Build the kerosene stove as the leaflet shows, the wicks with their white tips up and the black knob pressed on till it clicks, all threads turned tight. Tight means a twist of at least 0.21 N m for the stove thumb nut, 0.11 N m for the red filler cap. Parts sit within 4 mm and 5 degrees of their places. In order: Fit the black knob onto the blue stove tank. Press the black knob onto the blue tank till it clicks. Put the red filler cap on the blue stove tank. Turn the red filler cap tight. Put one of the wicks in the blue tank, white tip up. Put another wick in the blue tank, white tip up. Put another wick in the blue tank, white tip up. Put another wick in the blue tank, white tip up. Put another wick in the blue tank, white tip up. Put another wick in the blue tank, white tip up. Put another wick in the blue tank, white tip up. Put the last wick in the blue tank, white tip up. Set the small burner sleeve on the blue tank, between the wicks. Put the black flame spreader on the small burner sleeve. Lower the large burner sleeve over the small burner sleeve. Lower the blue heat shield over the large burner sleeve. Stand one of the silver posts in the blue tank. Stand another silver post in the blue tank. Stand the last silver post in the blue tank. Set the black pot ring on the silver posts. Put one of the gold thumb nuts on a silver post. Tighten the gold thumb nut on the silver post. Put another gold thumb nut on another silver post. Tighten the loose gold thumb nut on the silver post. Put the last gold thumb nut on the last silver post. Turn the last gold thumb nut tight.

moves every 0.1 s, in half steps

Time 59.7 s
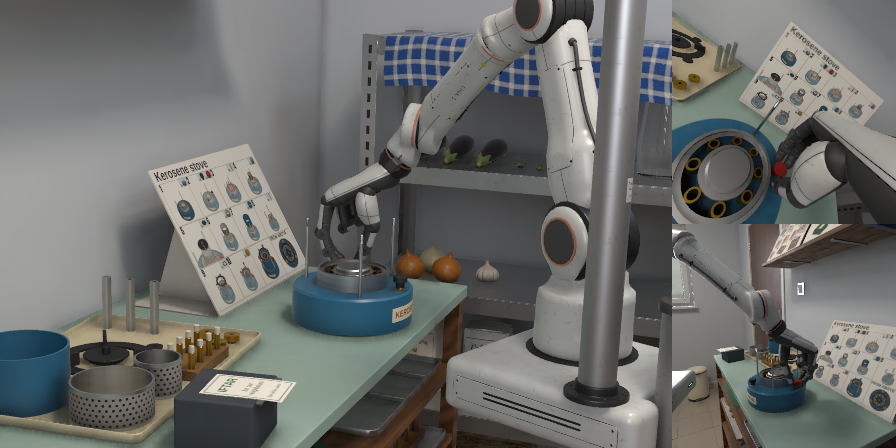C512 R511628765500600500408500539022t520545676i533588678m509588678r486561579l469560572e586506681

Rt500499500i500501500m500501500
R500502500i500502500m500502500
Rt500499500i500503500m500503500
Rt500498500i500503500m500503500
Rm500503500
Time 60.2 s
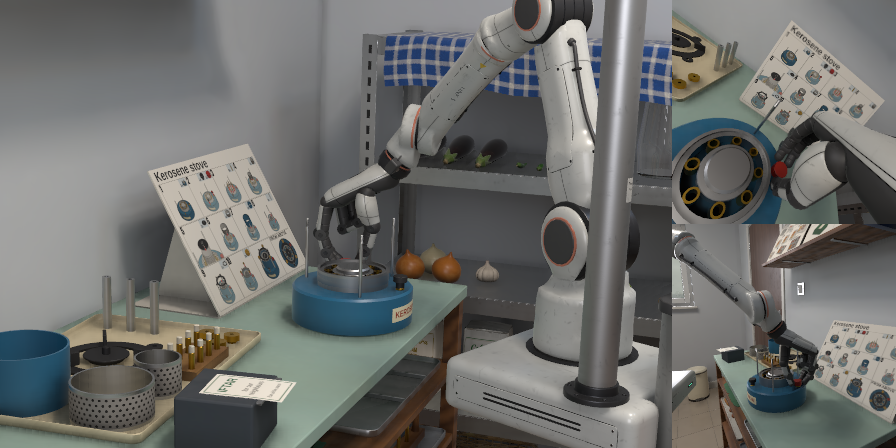C512 R510628766500600500408500539028t520542676i533592678m509591678r486561579l469560572e585507682

Rt500498499
R501496497r500499501l500499501
R501486497t501499500r500498506l501497504
R498476496r500498505l502496506
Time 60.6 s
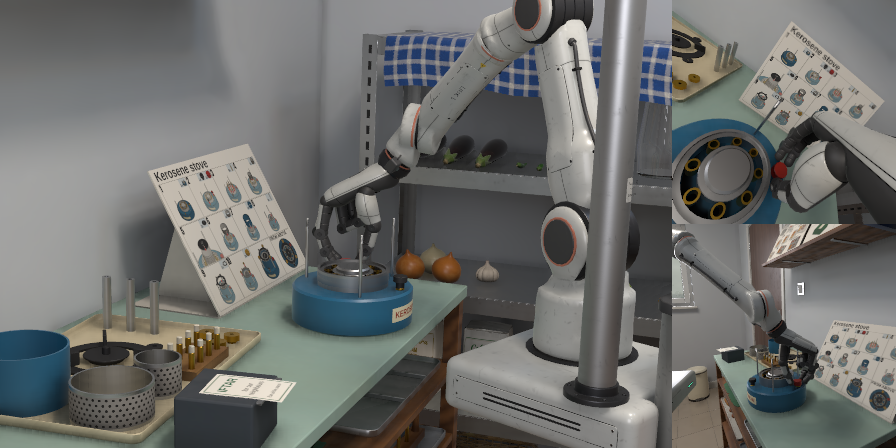C512 R510627765500600500408500539031t520541676i533593678m509593678r486560581l469558574e586506681

R477476498r500498509l500499506
R452484502r500499506l500499504
R441498503r500500505
R443508502r500500503l501500502
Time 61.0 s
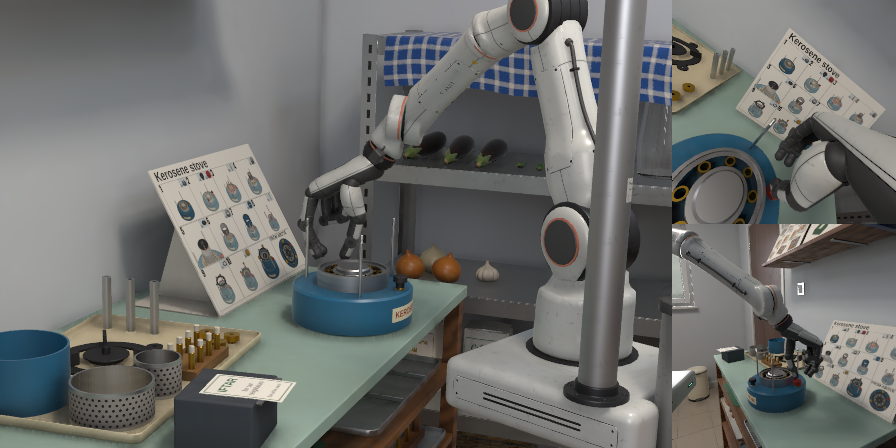C512 R501624766500600500408500539032t521540676i533593678m509593678r486558590l469556580e583507682

R466518499r500500503l501500502
R491526500499502503500l501500502
R508512507t501500500r500499502l500500503
R517502512501500502500
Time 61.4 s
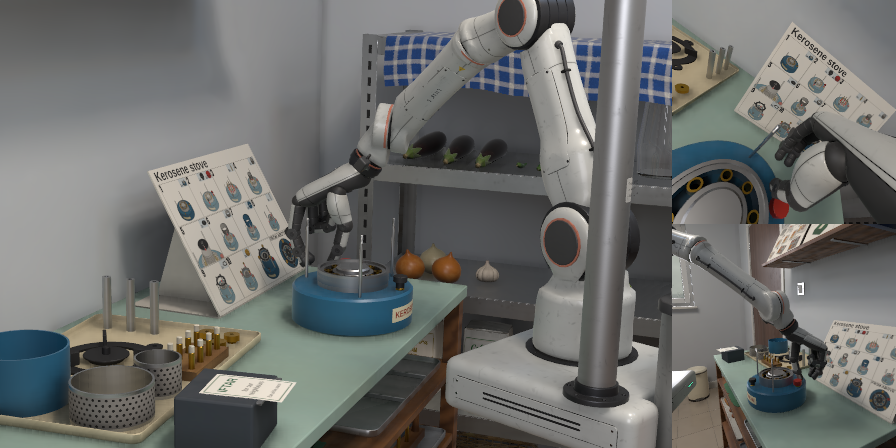C512 R497628766500600500408500540031t521540676i533593678m509593678r486558593l470556583e580509685

R512498512l500500502
R508500512t497497501
R506500513t495496501
R506500513t494495501
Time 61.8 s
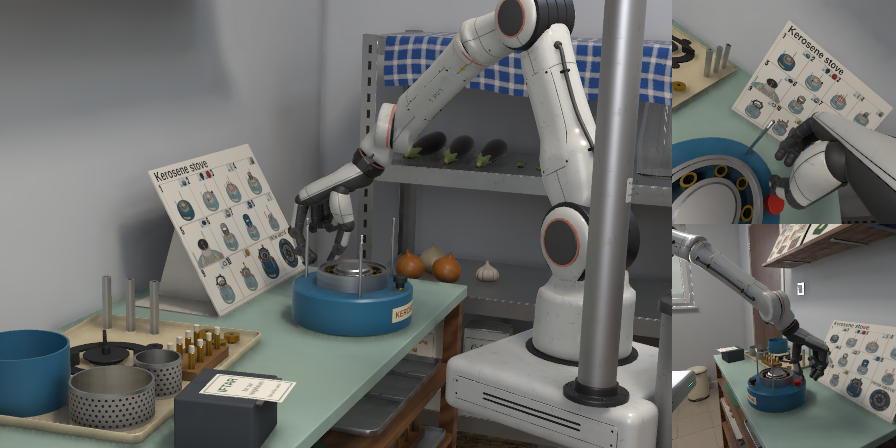C512 R498628769500600500408500540028t525544676i533593678m509593678r486557594l469556585e580509687

R508500512t494494501
R512500510t494493501
R511500508t495491501
R512500505t495490502
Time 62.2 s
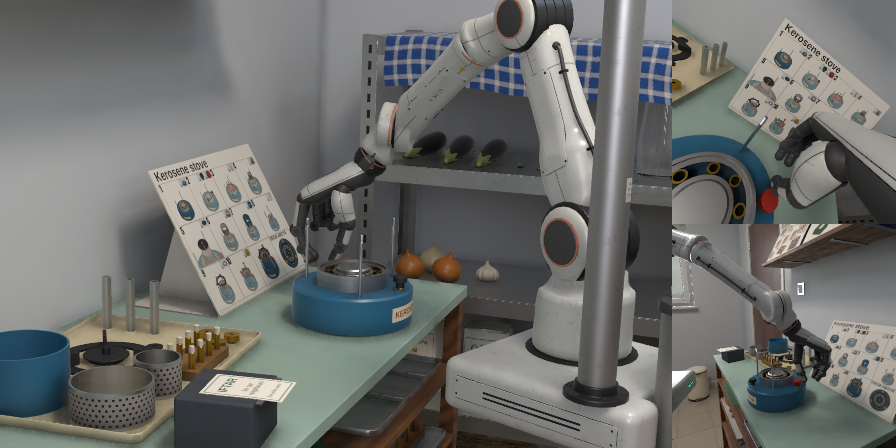C512 R499628771500600500408500540027t521545676i533593678m509593678r486557594l469556585e580510688

R512500505t496489502
R513502505t498488502
R515502504t500488502
R514502502t502488502
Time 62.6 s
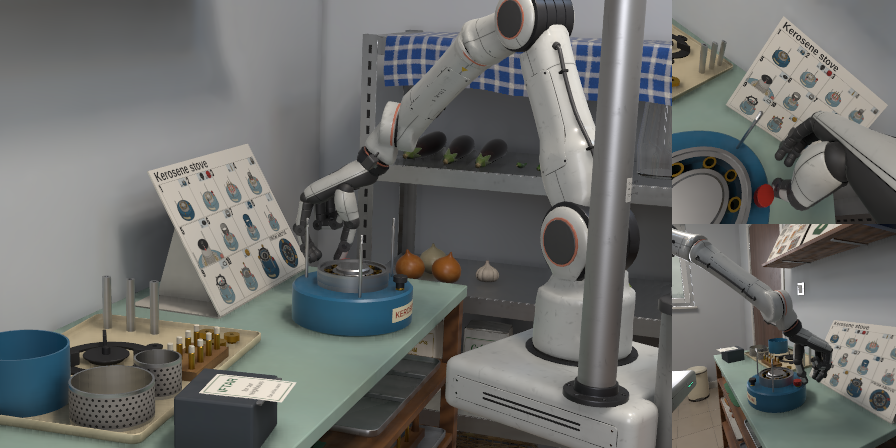C512 R501628773500600500408500540030t517542676i533593678m509593678r486557594l469556585e580510688

R513502500
R513502500t504489502
R514502497t505491501
R513502496t506494501
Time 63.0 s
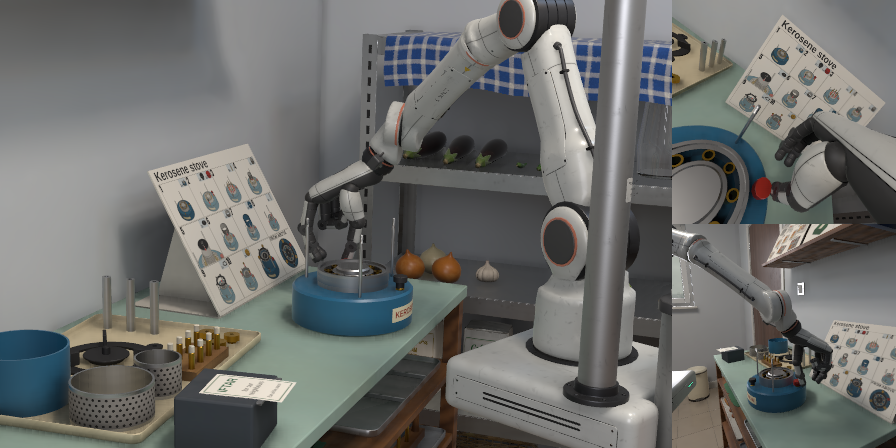C512 R503628774500600500408500540036t517535677i533593678m509593678r486557594l469556585e581510689

R513500496t506496500
R513500496t507499500
R513500494t506500500
R512500492t505501500
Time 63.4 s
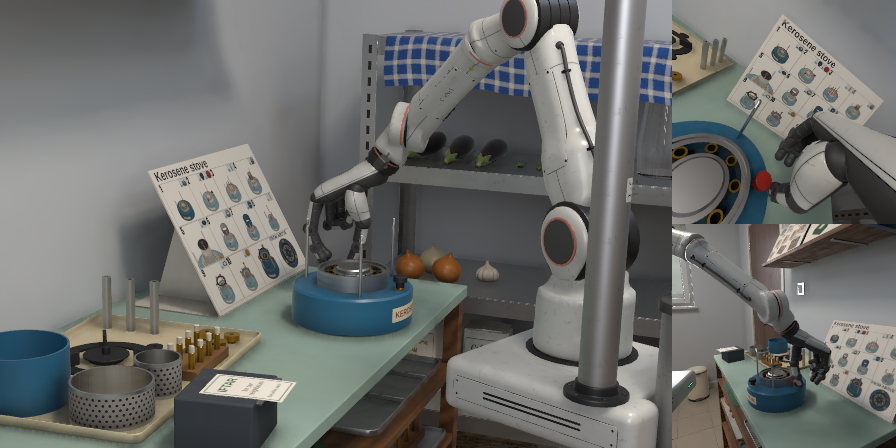C512 R506628774500600500408500540037t521534677i533593678m509593678r486557594l469556585e582510688

R509500491t505502500
R509500491t505503500
R509500491t505503500
R508498489t504503500
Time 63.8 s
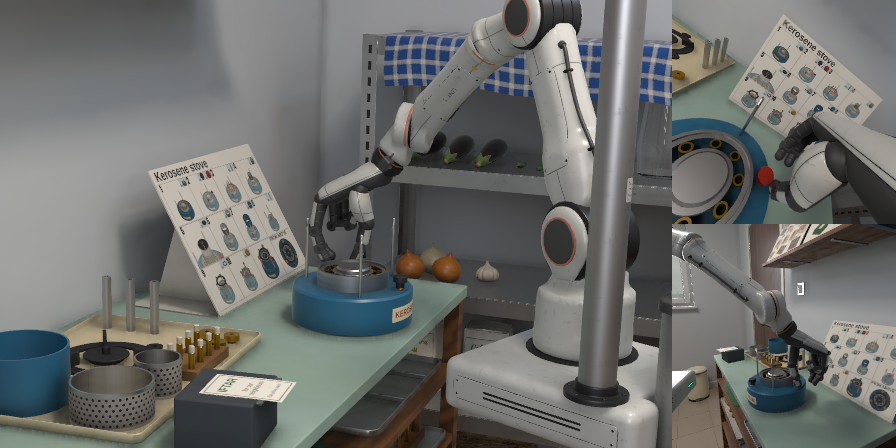C512 R508628773500600500408500540034t522538677i533593678m509593678r486557594l469556585e583509687

R505498488
R505500488
R505500487t504502500
R504498487t504503500
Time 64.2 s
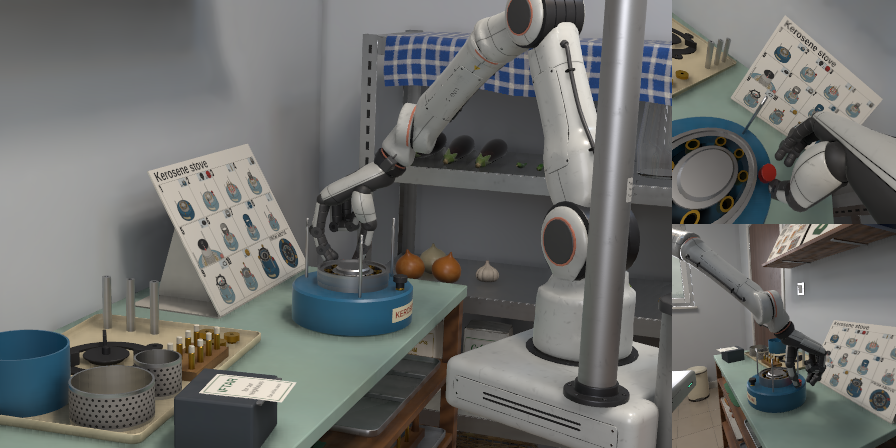C512 R509628771500600500408500540034t521538677i533593678m509593678r486557594l469556585e583508686

R503498487
R502498486
R501498484t504504500
R499500485
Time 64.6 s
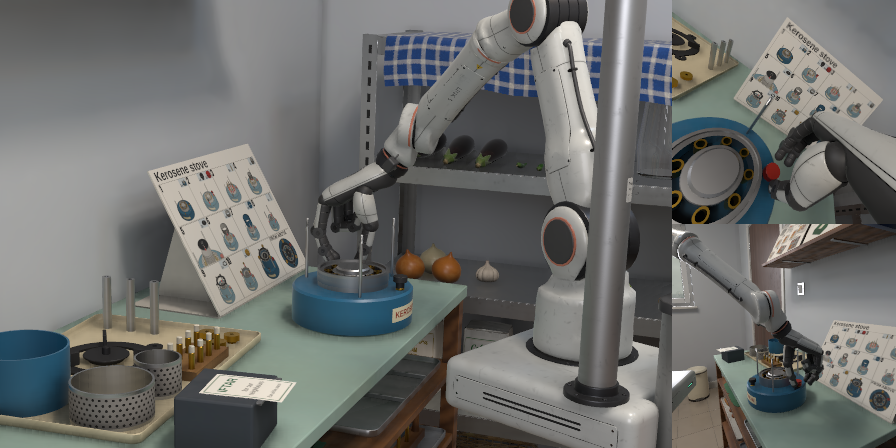C512 R509628769500600500408500540034t521538677i533593678m509593678r486557594l469556585e584508684

R498500487t504505499
R498500487
R496500487t503506499
R496498487t503506499
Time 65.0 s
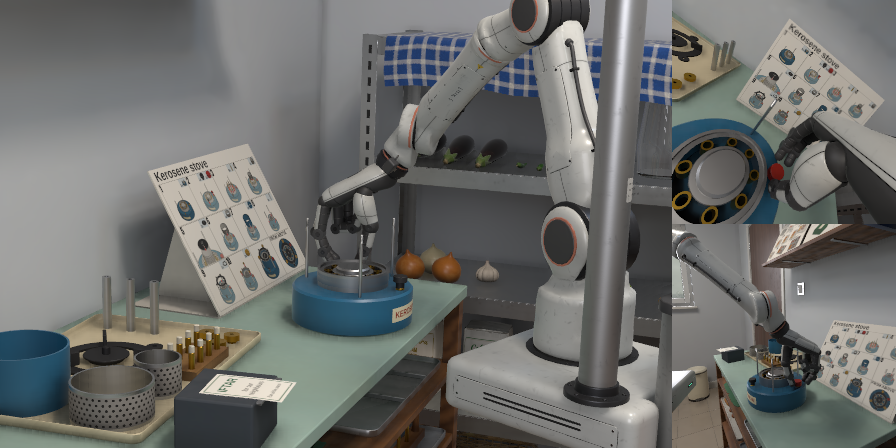C512 R509628767500600500408500540034t522538677i533593678m509593678r486557594l469556585e584507683

hold
Rt502507498
hold
Rt501507498
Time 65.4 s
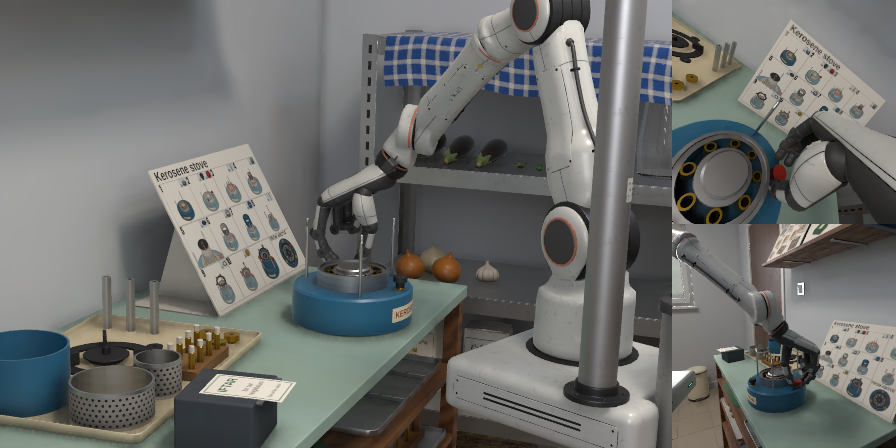C512 R509628766500600500408500540034t523538677i533593678m509593678r486557594l469556585e585507682

R499496498t501508498
R503486496
R504476494t500508498
R480476496t500507499
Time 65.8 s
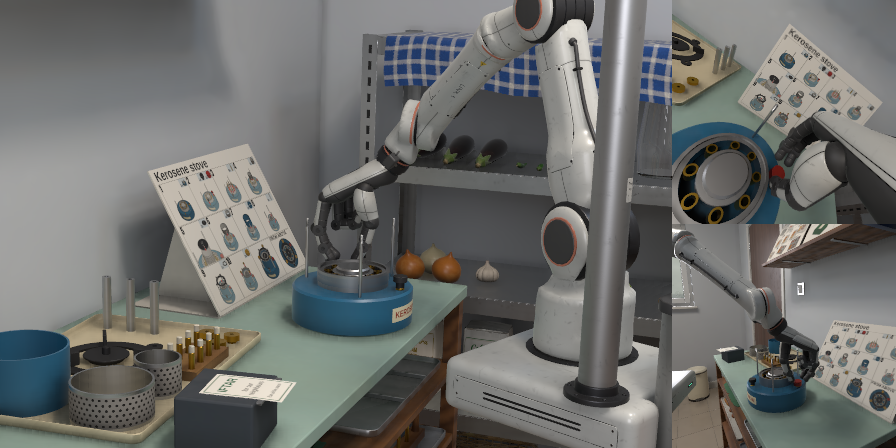C512 R509625765500600500408500540027t523545675i533593678m509593678r486557594l469556585e585506681

R453484496t499503500
R439496499t499496501
R445508498t498494501
R468518498
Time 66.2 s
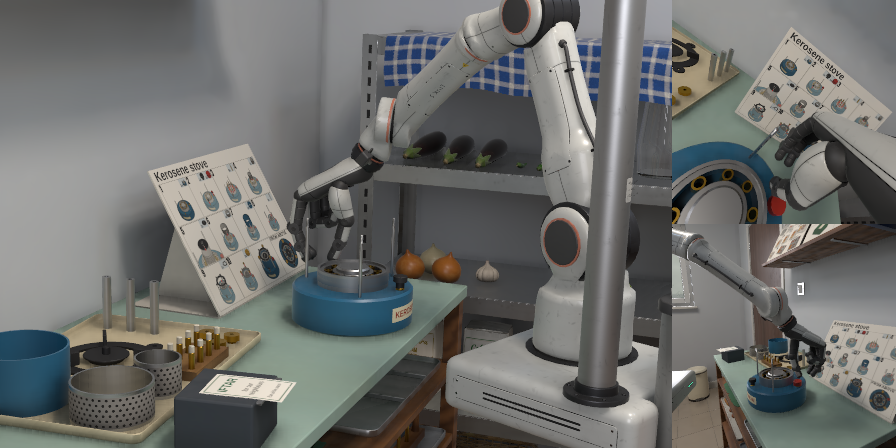C512 R497626765501600500408501540030t522542676i533593678m509593678r486557594l469556585e581508683

R491522500
R508512507
R515504513
R511498513
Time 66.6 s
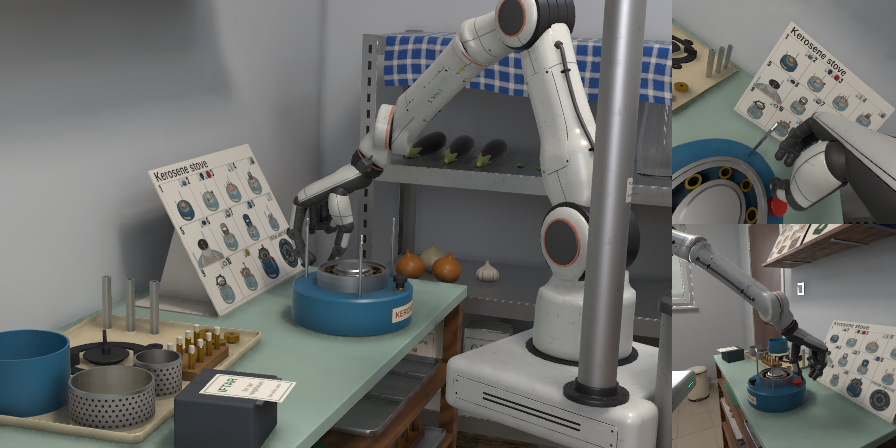C512 R498628767500600500408500540030t523542676i533593678m509593678r486557594l469556585e580509686

R505498511
R505498511
R506498513t497497501
R506498513
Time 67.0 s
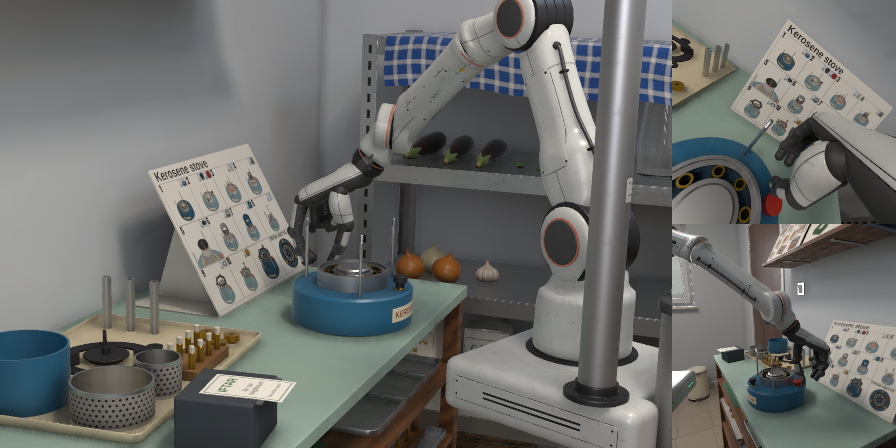C512 R498628769500600500408500540029t523543676i533593678m509593678r486557594l469556585e579510687

R507500510t496495501
R509500509
R511500508t496494501
R513500507t496493501
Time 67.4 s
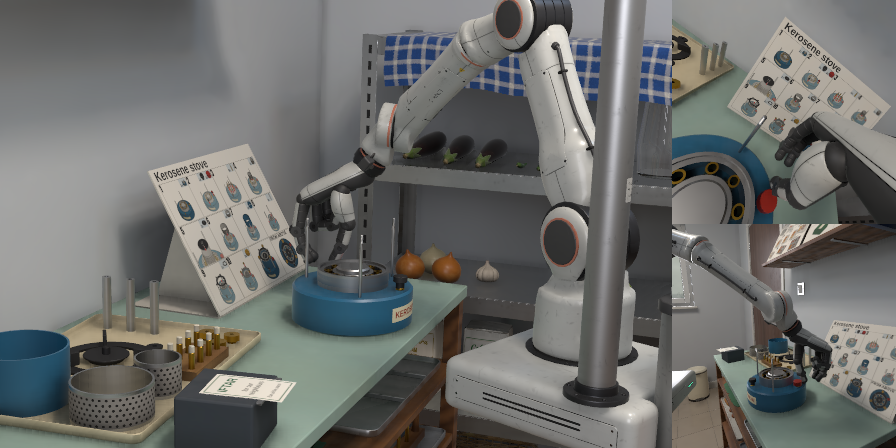C512 R499628772500600500408500540028t521543676i533593678m509593678r486557594l469556585e579510688

R512500505t497492501
R512502505
R513502505t499491501
R514500502t499491501
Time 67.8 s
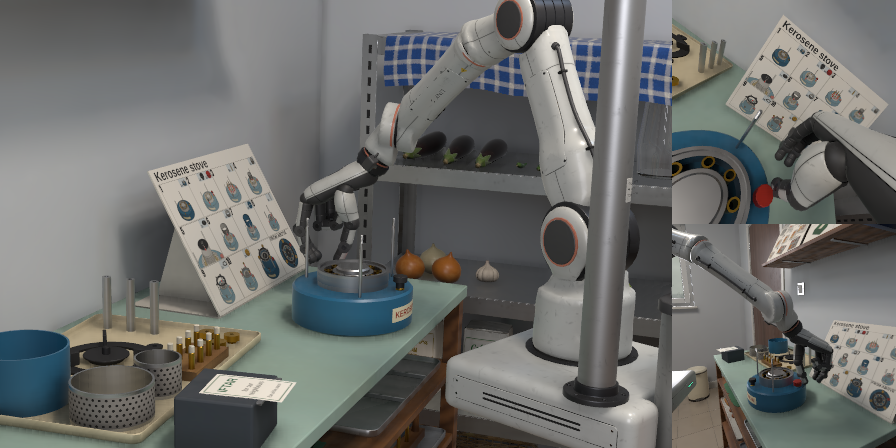C512 R501628773500600500408500540030t518542676i533593678m509593678r486557594l469556585e580510689

R514500502t500491502
R515500499t502491502
R514500497t503493502
R513500496t504495501
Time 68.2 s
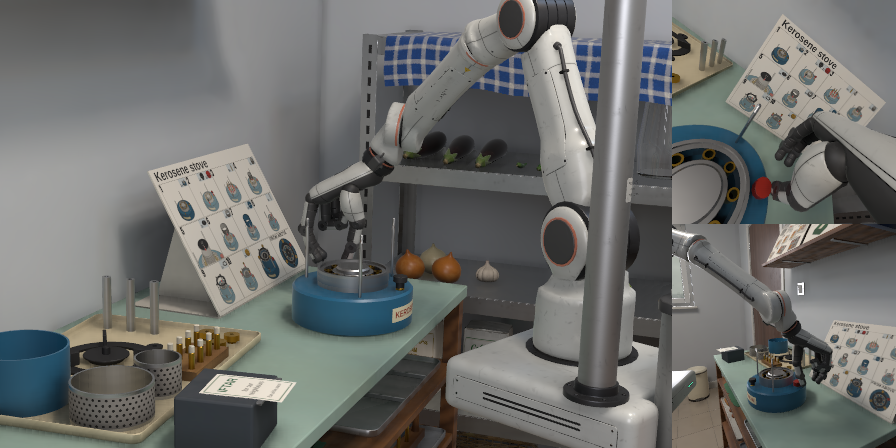C512 R503628774500600500408500540035t518537677i533593678m509593678r486557594l469556585e581510689

R513500496t505496501
R513500496t505497500
R513500494t505498500
R512500492t505499500
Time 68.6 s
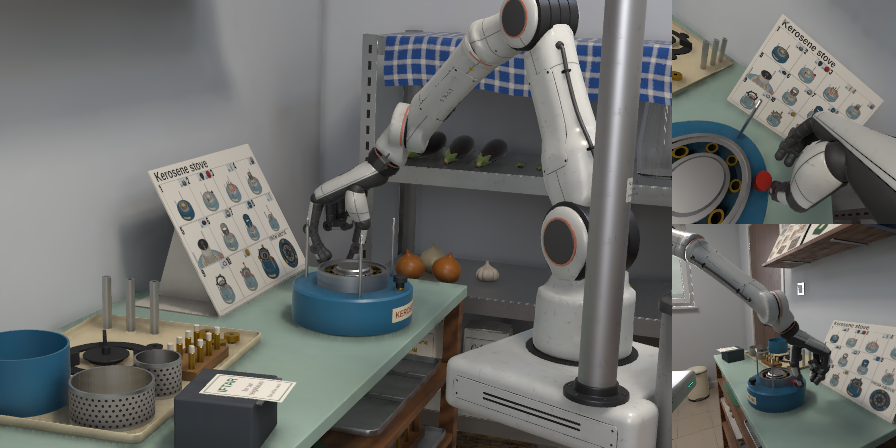C512 R506628774500600500408500540035t520536677i533593678m509593678r486557594l469556585e582510688

R509500491t505500500
R509500491
R508500489t505501500
R505498488
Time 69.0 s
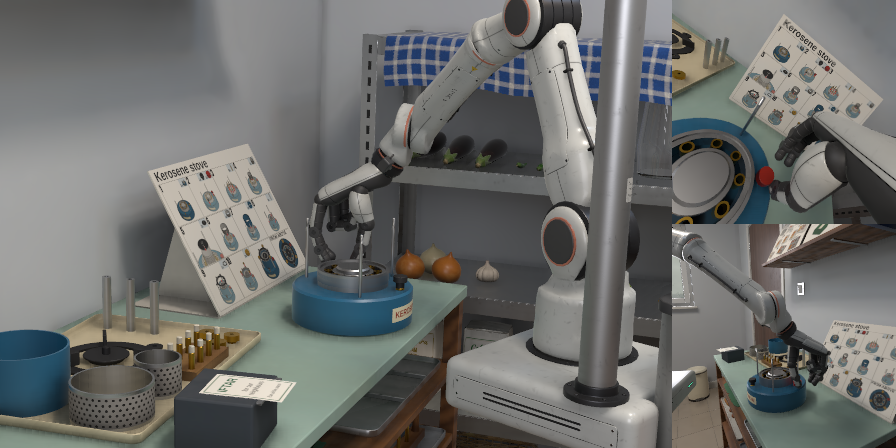C512 R507628773500600500408500540034t520537677i533593678m509593678r486557594l469556585e583509687

R505498488t505501500
R505500488t505502500
R504500487
R504498485t505503500
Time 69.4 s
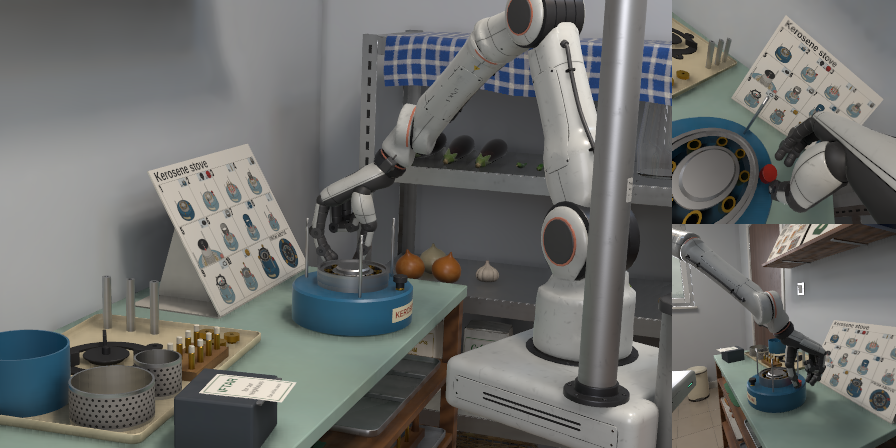C512 R509628771500600500408500540035t521537677i533593678m509593678r486557594l469556585e583508686

R502498486
R500498487t505504500
R499498485t505505499
R497498486t505506499
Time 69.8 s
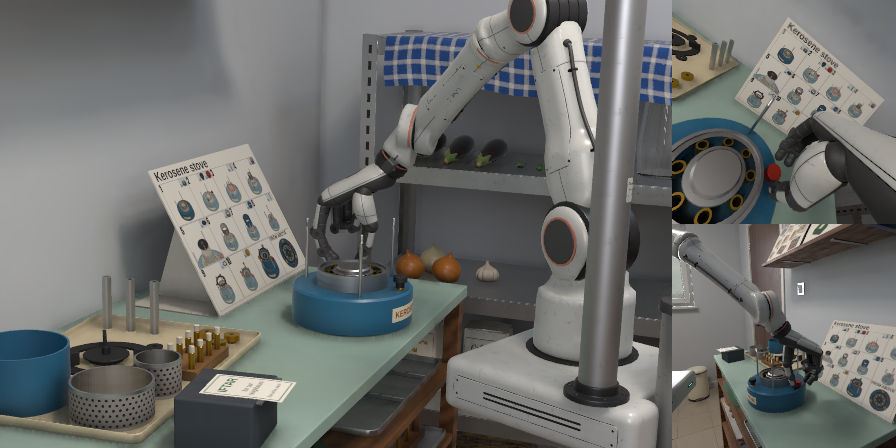C512 R509628768500600500408500540036t522536677i533593678m509593678r486557594l469556585e584508684

R496500487t505507499
R496500487t504508499
R496498487t504509499
Rt503510498
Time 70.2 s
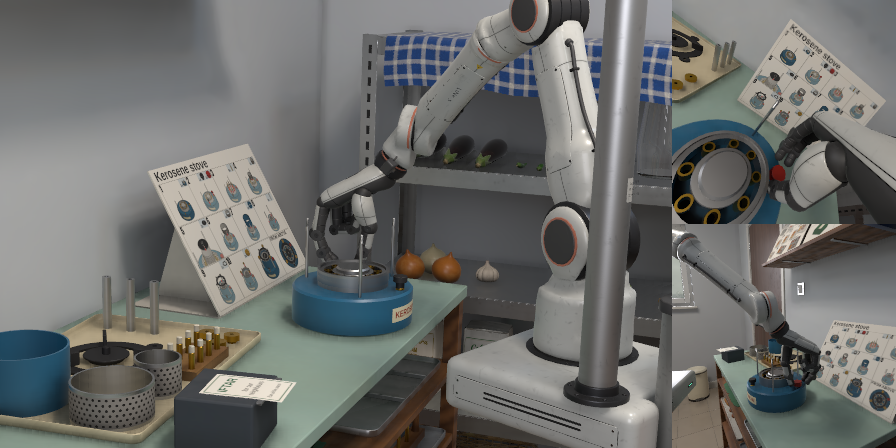C512 R509628766500600500408500540035t524537677i533593678m509593678r486557594l469556585e584507683

Rt502510498
R497498499t501510498
Rt500510498
R497496499t500511498
R504486496
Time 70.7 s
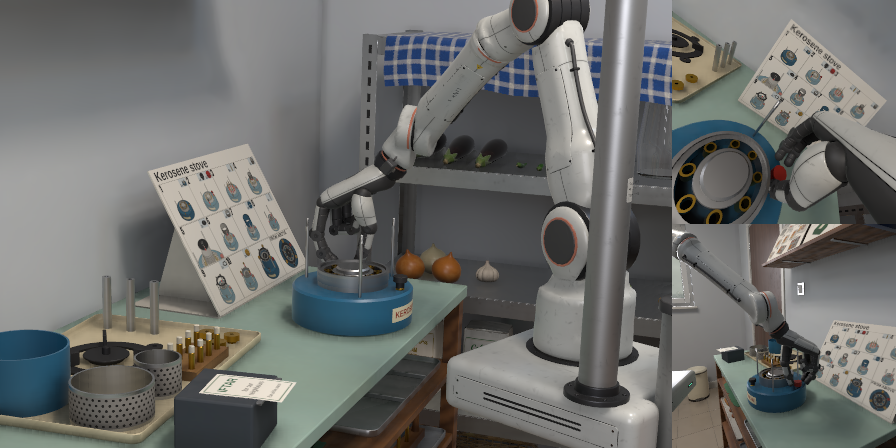C512 R509629766500600500408500540034t523537677i533593678m509593678r486557594l469556585e584507683

R506476495t500511497
R483474497t499509497
R453484501
R440498501t498495501
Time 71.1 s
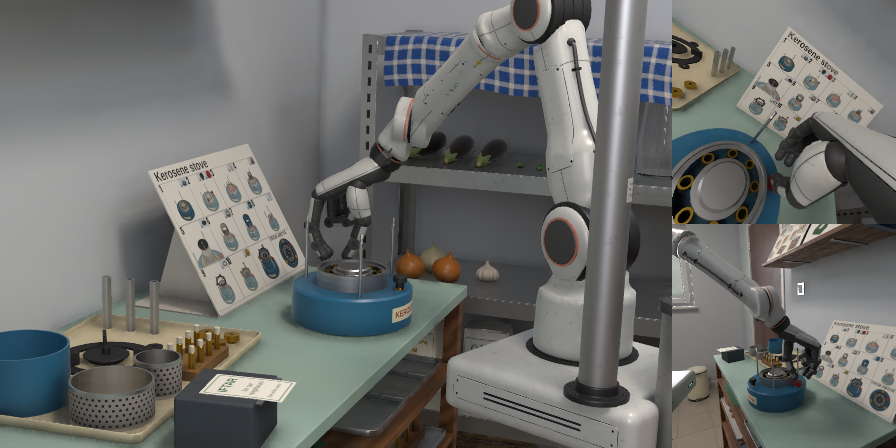C512 R504624766500600500408500540023t523548674i533593678m509593678r486557594l469556585e584507682

R442508500t499492502
R467516501
R491522500
R510514506t500498501
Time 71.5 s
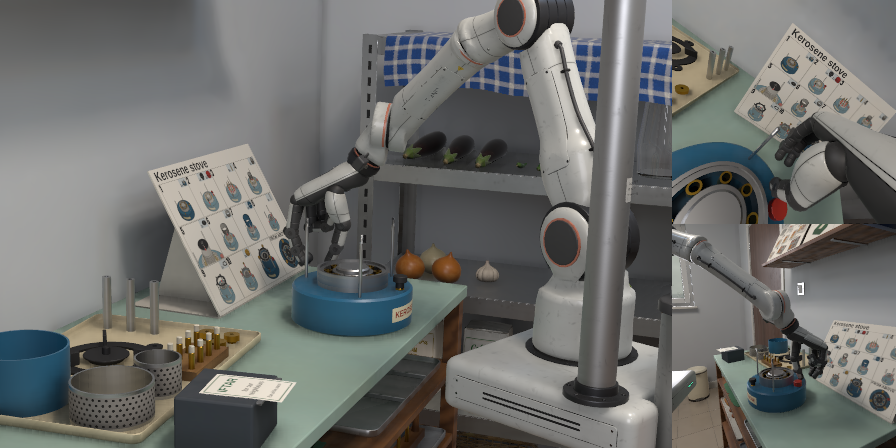C512 R496628766501600500408501540031t522541676i533593678m509593678r486557594l469556585e579509685

R515502513
R511496513
R506498513t497498500
R505498511t496497500
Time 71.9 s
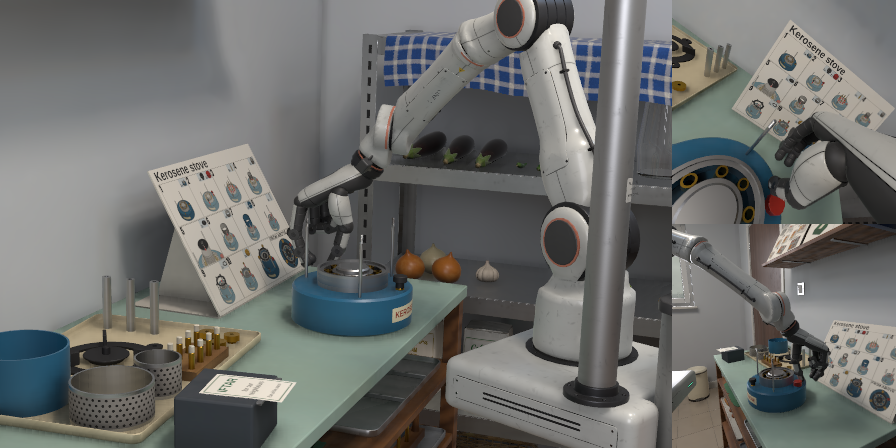C512 R498629768500600500408500540029t524542676i533593678m509593678r486557594l469556585e579510687

R507498510t495496500
R509500509
R509500509t495494501
R509500509t495493501
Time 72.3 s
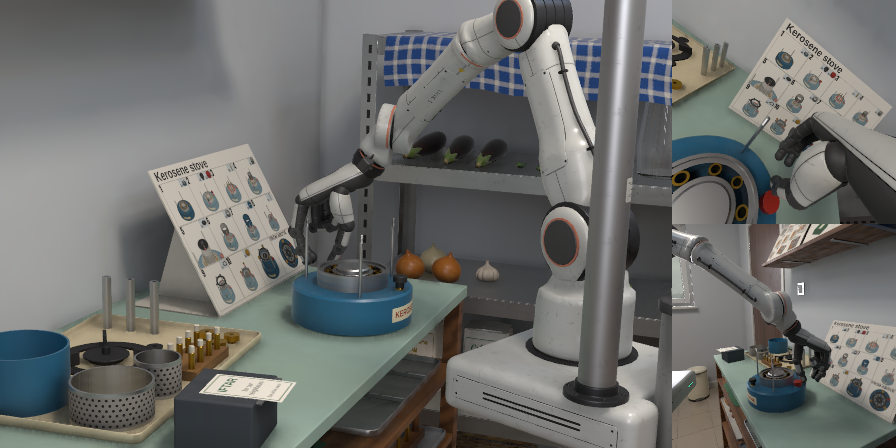C512 R498628771500600500408500540028t522544676i533593678m509593678r486557594l469556585e579510688

R511500508t496492501
R513502507t496491501
R512502505t497491502
R513502503t498490502
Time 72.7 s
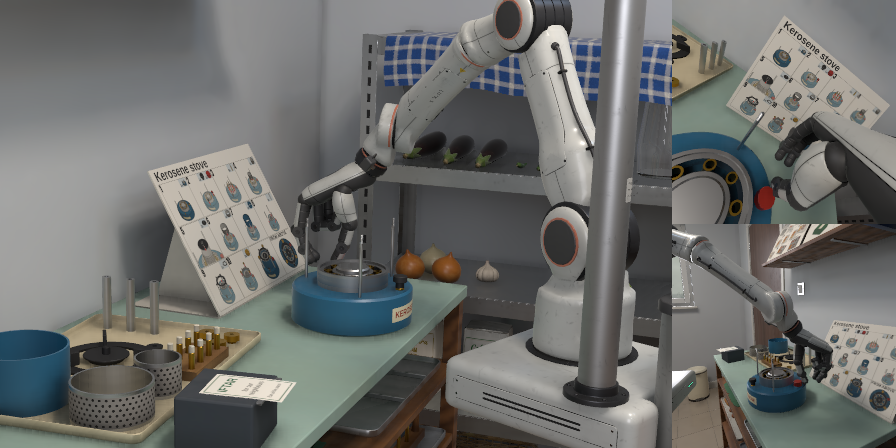C512 R500628772500600500408500540029t519543676i533593678m509593678r486557594l469556585e579510689

R515502504t499490502
R516500501t501491502
R515500499t502490502
R513500498t503492501
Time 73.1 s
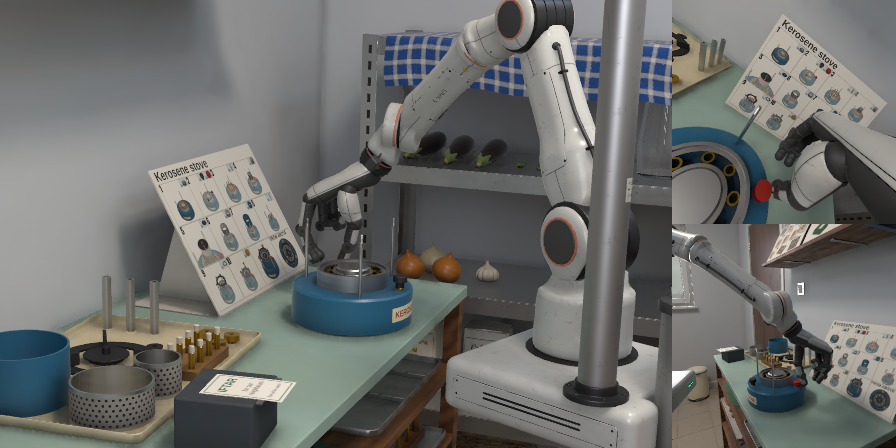C512 R502628774500600500408500540032t517540677i533593678m509593678r486557594l469556585e580510689

R514502497t504492501
R513500496t505495501
R513500496t505495501
R513500494t506497501
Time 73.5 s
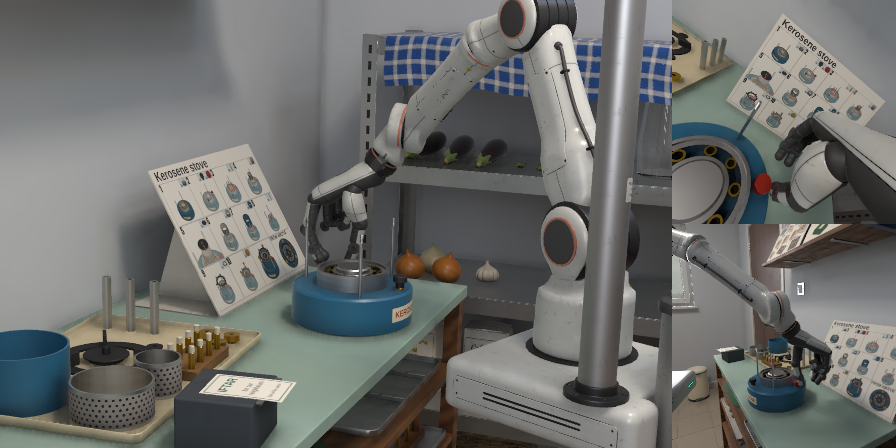C512 R504628774500600500408500540036t519535677i533593678m509593678r486557594l469556585e581510689

R512500492t505499500
R512500492t505500500
R511500490t505500500
R508500489
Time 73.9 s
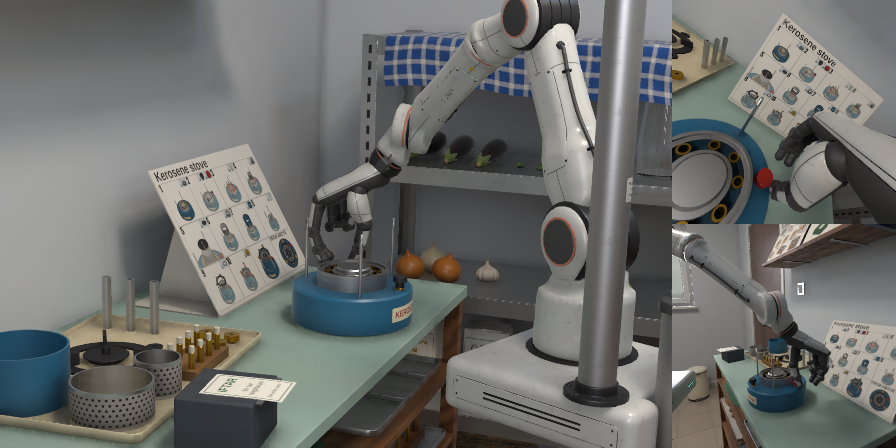C512 R507629773500600500408500540034t521537677i533593678m509593678r486557594l469556585e582509688

R506500490t505500500
R506500490
R507500487t505500500
R506500486t505500500
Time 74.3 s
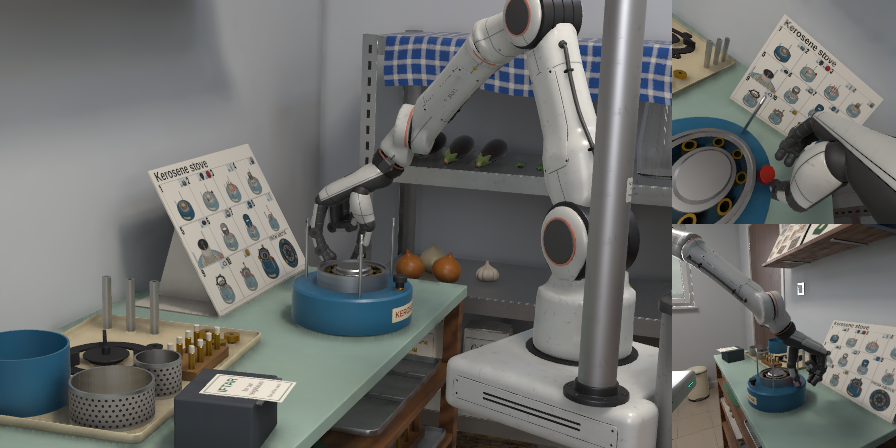C512 R508629772500600500408500539034t521538677i533593678m509593678r486557594l469556585e583509687

R504498487
R503498487t505502500
R502500486
R501500484t505503500
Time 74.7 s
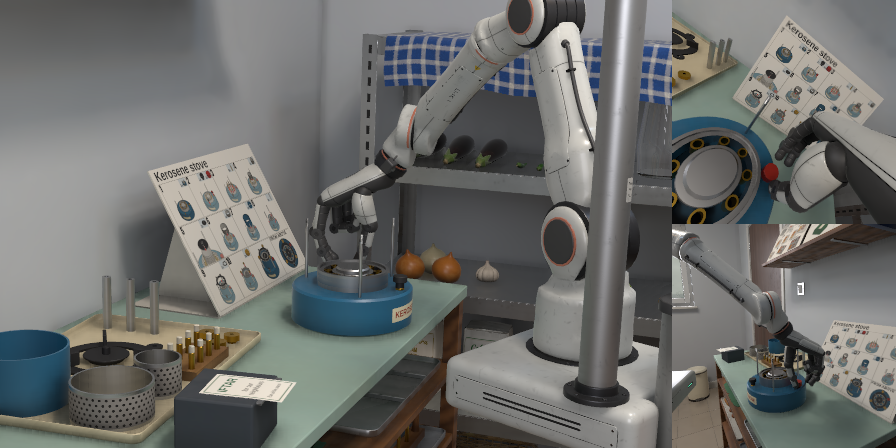C512 R509629770500600500408500540035t521537677i533593678m509593678r486557594l469556585e584508685

R499498485
R497498486t504504500
R497498486t504505500
R497500486t504506499
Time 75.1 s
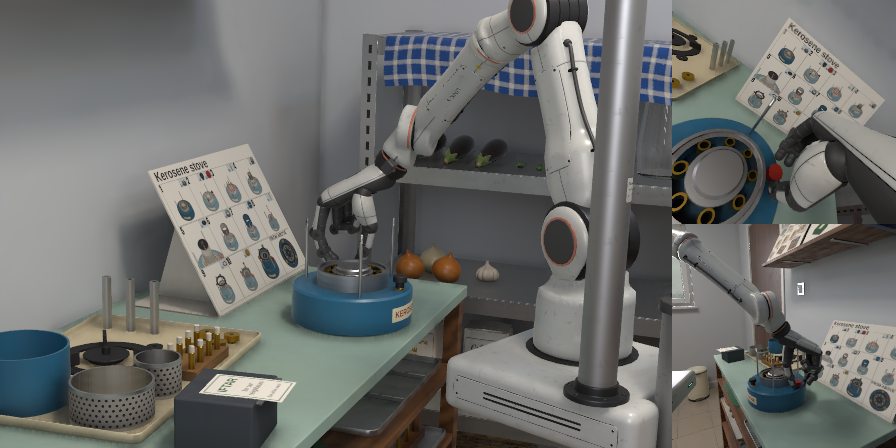C512 R509629768500600500408500540035t522536677i533593678m509593678r486557594l469556585e584507684

R496500487498498501500t504507499
R498498487500486500500t504507499
R504498491501474502500t503508499
R508498494499468503500
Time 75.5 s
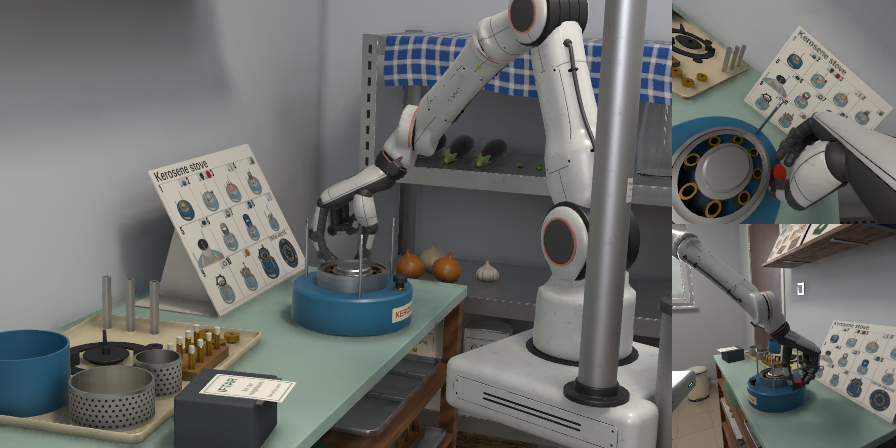C512 R509629766500600501404500530033t524539677i533593678m509593678r486557594l469556585e584508684

R509498496498466501500t501507498
R507498496500464500500
R504498498500466500500t499503499
R502498499498466501500t498501500
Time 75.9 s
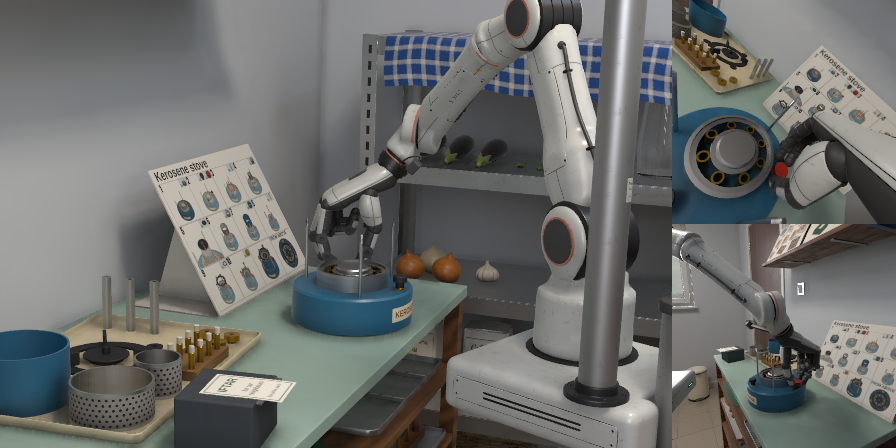C512 R510629765500600501400499504028t525544676i533593678m509593678r486557594l469556585e583510690

R500498500498466501500
R500498500500466500500t497500500
R502498499499466498500t497499500
R502498499497466499500
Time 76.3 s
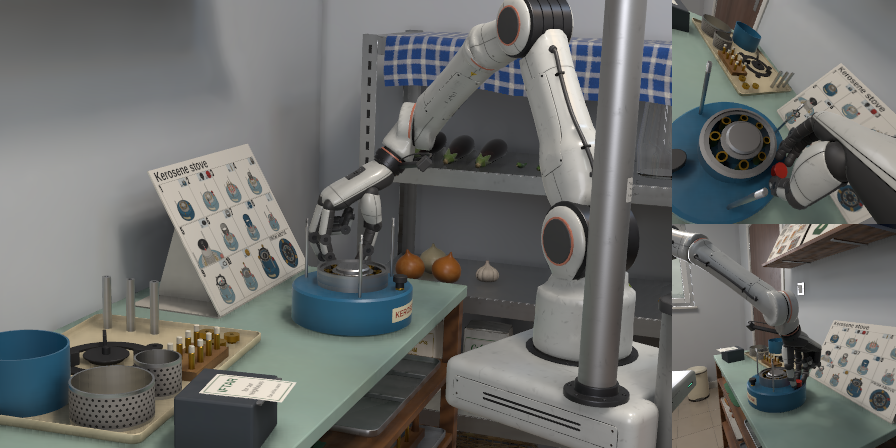C512 R510629765500600501402500478029t523542676i533593678m509593678r486557594l469556585e581513696

R500498500498468501500t498499500
R502500499500480500500t498499500
Rt499499500
R501498497t500499500
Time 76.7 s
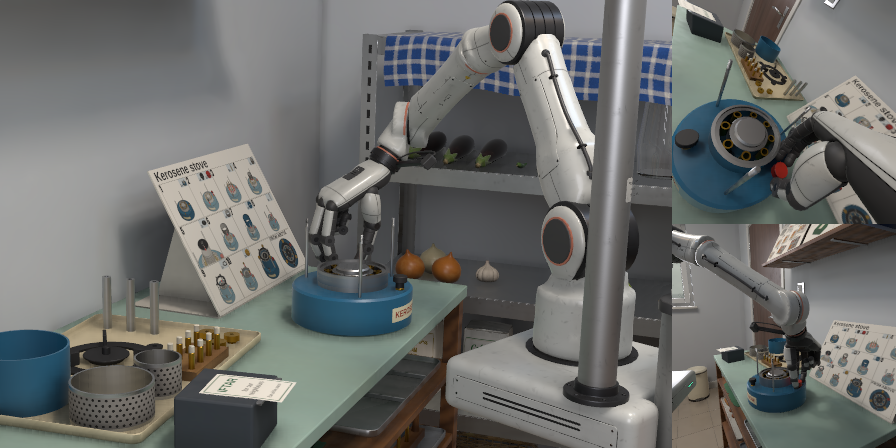C512 R510629765500600500407500463031t520541676i533593678m509593678r486557594l469556585e579516700

Rt501499500
Rt501499500
hold
Rt500505500i500495500m500495500
R500500500t500509500m500490500
R500500500500508500500t500504500i500495500m500495500
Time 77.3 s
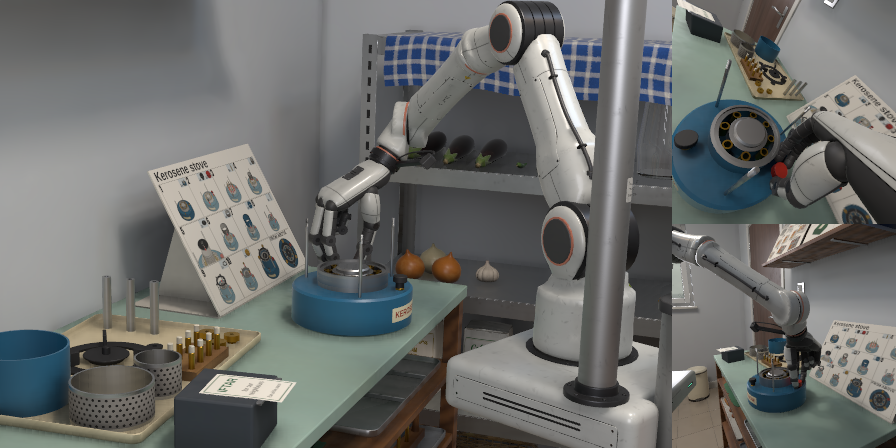C512 R510629765500600500407500464024t521543677i533588678m509587678r486557594l469556585e579516700

R502500499498520501500t500498500i500495500m501500500
R504500498500532500500t500505499i500499500m500497499
R502500499500540500500t501513497i499496499m500493498r500500497l501500497
R502500499500544500500t502521494i499493497m499489496r500500496l501501496
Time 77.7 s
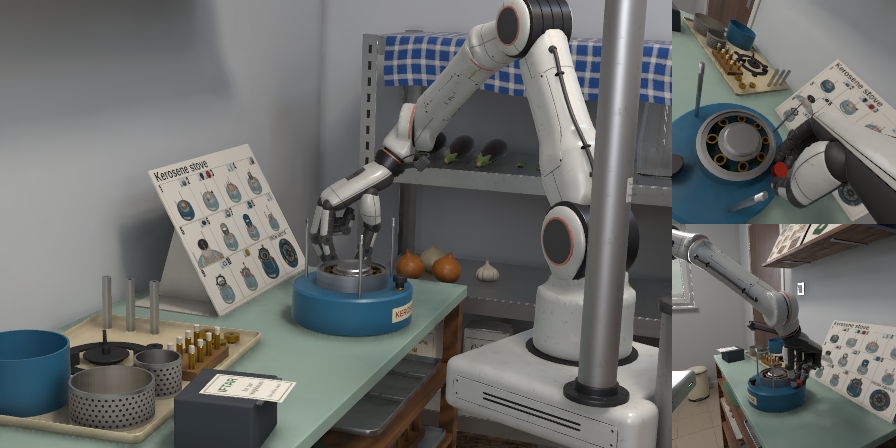C512 R510629765500600499401500489022t520544677i534587678m509587678r486557592l470556583e581513695

R501500497500544500500t503522494i499491497m499489496r500500496
R501498497502546499500m499489495r500500496l501501496
R501498497502546499500t505521494m500488495r500500496
R502498499502546499500t506521494r500500496l501501497
